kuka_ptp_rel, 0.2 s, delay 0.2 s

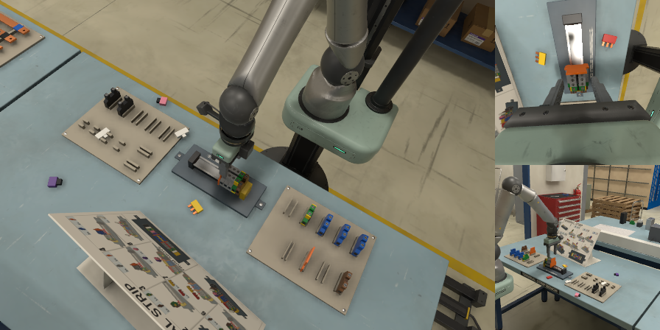R joints 45 16 33 123 -13 44 -94, 429 -108 114, 0 0 -100, -100 0 0, 54. Torso joints 474. Base. Camera 816 75 840, -48 -17 -86, -51 85 12

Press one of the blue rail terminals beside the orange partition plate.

PTP_REL {A1 -4.46, A2 -1.47, A3 1.66, A4 1.99, A5 0.61, A6 -0.64, A7 5.90}
GRIP(50.7)
